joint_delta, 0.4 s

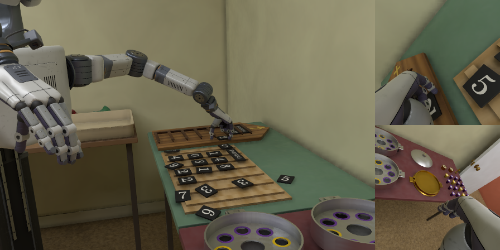R joints 63 66 -30 114 -111 97 -146, 518 -353 322, 0 0 -100, 100 0 0, 96, tips 15 -12 123, 21 106 124, 4 106 125, -13 107 122, -28 104 102. L joints 84 91 -109 83 63 -46 42, 419 695 36, -21 7 -98, -79 -61 12, 46, tips 15 -5 124, 15 -88 125, 6 -44 71, -10 -41 61, -21 -39 56. Torso joints 681. Base. Camera 959 -744 488, -42 87 -25, 90 43 -5

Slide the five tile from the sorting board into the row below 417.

R500501501501501500501500 L490546508480570520392499t500500500i500500500m500500502r500500503l501501503 B500500500
